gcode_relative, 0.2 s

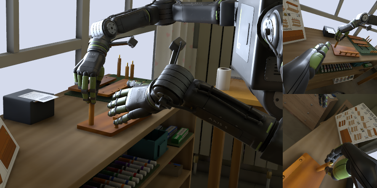R 513 -61 99, 1 4 -100, 28 96 5, 7, tips 13 35 124, 24 58 126, 6 58 126, -10 43 56, -22 42 51. L 337 203 157, -34 -75 -57, -93 37 7, 30, tips 56 -104 75, 26 -144 96, 5 -154 102, -17 -144 97, -39 -121 88. Base. Camera 372 1246 469, 0 -97 -26, -100 -1 6

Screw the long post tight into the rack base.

T1 G91 G1 X-0.5 Y0.2 Z-0.1 A-0.2 B0.1 C-11.3 S0.0
T2 G91 G1 X0.2 Y0.5 Z-0.2 A0.0 B0.0 C0.0 S29.5
